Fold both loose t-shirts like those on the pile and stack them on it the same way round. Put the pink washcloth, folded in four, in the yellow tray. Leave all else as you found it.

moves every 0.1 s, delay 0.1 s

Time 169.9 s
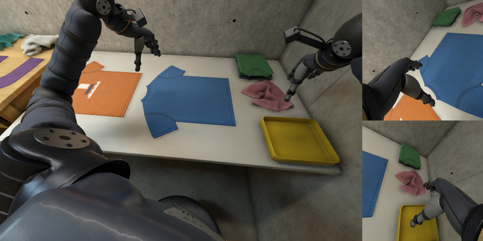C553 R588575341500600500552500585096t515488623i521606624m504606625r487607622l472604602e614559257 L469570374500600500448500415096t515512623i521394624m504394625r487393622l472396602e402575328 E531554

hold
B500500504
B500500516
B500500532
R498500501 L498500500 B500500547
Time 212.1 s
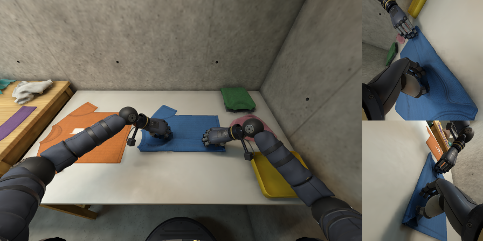C548 R537648343494596526400493505030t515524624i521569626m504569625r487569622l472572609e602612265 L473648357500597526400500501031t515476625i521431625m504430626r487430622l472428609e397597291 E500549

R514500511 L499500519e509496511
R516500513 L500500521e511495512
R516501515 L499500522
R516500516 L499501522
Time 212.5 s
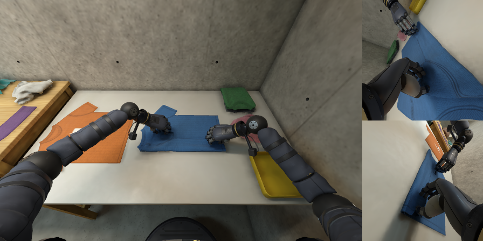C548 R544648348494597526400493505030t515524624i521569626m504569625r487569622l472572609e603610268 L473648366500597526400500501031t515476625i521431625m504430626r487430622l472428609e402595295 E500549

R514500516 L499500522
R512500517 L499500521
R509500516 L500500518
R506499516 L500499514
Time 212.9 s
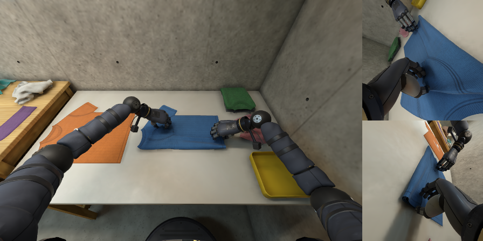C548 R549648356494597526400493505030t515524624i521570626m504569625r487569622l472572609e601609272 L472649375500597525400500501031t515476625i521431625m504430626r487430622l472428609e408594300 E500549

R502495515499500499500 L500495510500500500500
R498490515497499499500 L500490508499500500500
R496482517494499498500 L500483507497500500500
R494476518492500497500 L501476507496500500500
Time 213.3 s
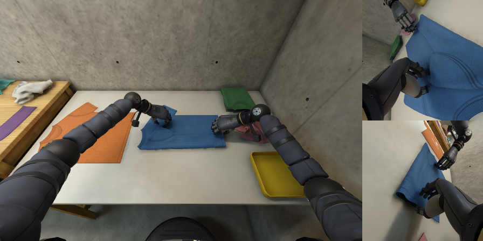C548 R550646362495597522400494504030t515524624i521570626m504569625r487569622l472572609e598605281 L472646379500597524400500501031t515476625i521431625m504430626r487430622l472428609e411591304 E500549

R492471518491500496500 L502471507495500500500
R491471516491500496500 L502472505495500500500
R494481510494500497500 L501482502
L500494500499500500500
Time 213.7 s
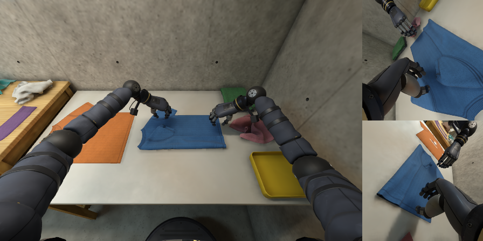C548 R547634369500600510400499505030t515524624i521570626m504569625r487569622l472572609e592598293 L473634382500598518400500501031t515476625i521431625m504430626r487430622l472428609e413586307 E500549

R500500500
hold
R498501498 L501501496
R489505487499502501500 L501505478498497500500
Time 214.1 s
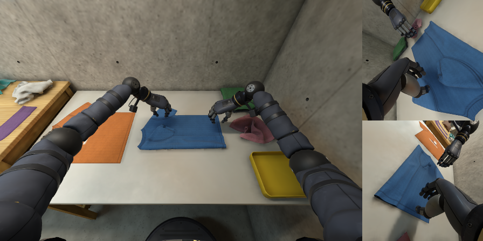C548 R547634369501600509400500504030t515524624i521570626m504569625r487569622l472572609e592598293 L473634381500598517400500501031t515476625i521431625m504430626r487430622l472428609e412586307 E500549

R479510476498503500500 L501510459496495500500e470511479
R476512472498503500500 L502513452496495500500e469511476
R479513475498503500500 L502513457496496499500
R484514481 L502514468496497499500
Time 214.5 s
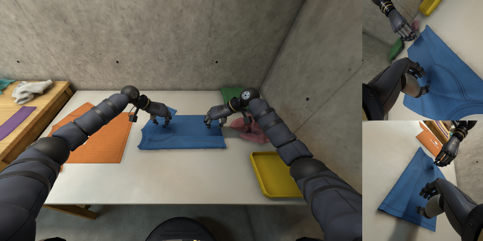C548 R538638360500600506400500508030t515524624i521570626m504569625r487569622l472572609e593604287 L474638365499599513400500495031t515476625i521431625m504430626r487430622l472428609e401591298 E500549

R489515487 L501514477496498500500
R493516491499500501500 L501516486496499499500
R495517494 L500517491497500499500
R497515496500500501500 L499515494498500499500
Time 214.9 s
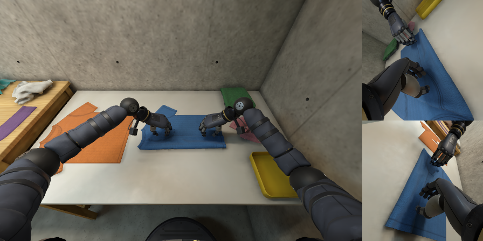C548 R534645354500600505400500509030t515524624i521570626m504569625r487569622l472572609e592608283 L474645356500600507400500492031t515476625i521431625m504430626r487430622l472428609e399594294 E500549

R498512496500500502500 L500511495498500498500
R498506494 L500506493
R498501491 L500502491
R498500489 L498500489
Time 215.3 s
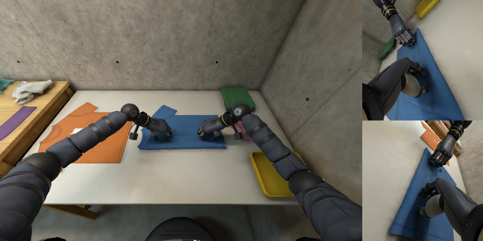C548 R533649352498600505400498510030t515524624i521570626m504569625r487569622l472572609e592610281 L474649353502600505400502492031t515476625i521431625m504430626r487430622l472428609e398596292 E500549

R499500488 L498500488
R499500487 L499500488
R499500488 L499500490
R499500491 L498500492
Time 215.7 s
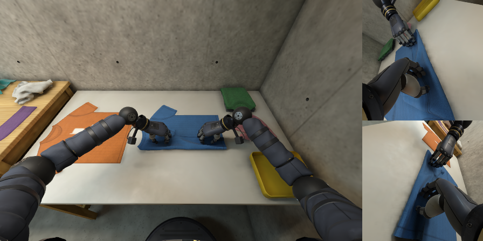C548 R532649347498600505400498510030t515524624i521570626m504569625r487569622l472572609e595611277 L474649348501600505400502492031t515476625i521431625m504430626r487430622l472428609e395596289 E500549

R500499494 L499499495
R500494498500500499500 L499494499501500501500
R501488502 L500488501
R502483504500500499500 L500483503502500501500
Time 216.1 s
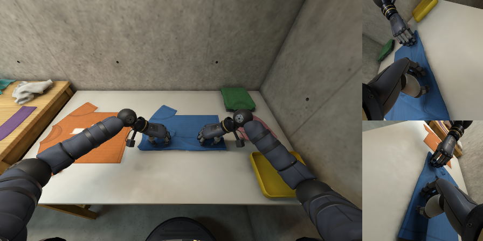C548 R532647345499600505400499510030t515524624i521570626m504569625r487569622l472572609e596610277 L473647346501600506400501492031t515476625i521431625m504430626r487430622l472428609e393595289 E500549

R503481505500500499500 L500481505503500501500
R504481508 L501482509503501501500
R506484511 L501484514503502501500
R509487516499499500500 L501486521504503501500
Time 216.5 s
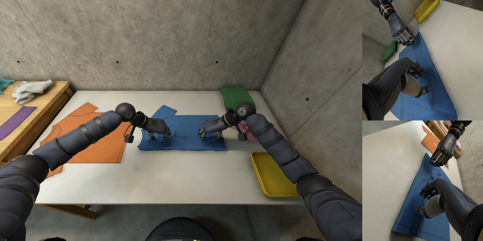C548 R534639348500600505400500510030t515524624i521570626m504569625r487569622l472572609e596607281 L473640350499599510400500493031t515476625i521431625m504430626r487430622l472428609e394593292 E500549

R511488520498499500500 L501488527505504500500
R512488524498498500500 L501488534506506500500
R515489527498498500500 L501489540507507500500e519490521
R517490531498498500500 L502490545507508500500e524489523
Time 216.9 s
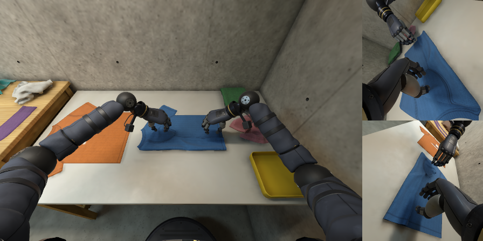C548 R539634357500600502400500507030t515524624i521570626m504569625r487569622l472572609e594602289 L474634363500598518400500501031t515476625i521431625m504430626r487430622l472428609e400589299 E500549

R517492531498498500500 L502492545507508500500e527490523
R511495520498498500500 L501495528505505500500
L500498509502502500500
hold
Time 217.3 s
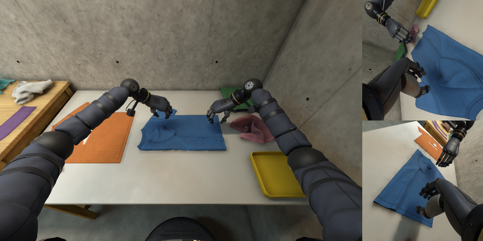C548 R544631367499600499400499505030t515524624i521570626m504569625r487569622l472572609e590596295 L474631377502597525400500510031t515476625i521431625m504430626r487430622l472428609e408586304 E500549

hold
R500500500
hold
L500501501
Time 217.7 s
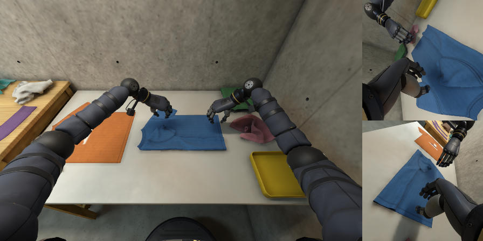C548 R544631367500600499400500505030t515524624i521570626m504569625r487569622l472572609e590596296 L475631378503597526401500510031t515476625i521431625m504430626r487430622l472428609e408586305 E500549

hold
L500500500
hold
hold
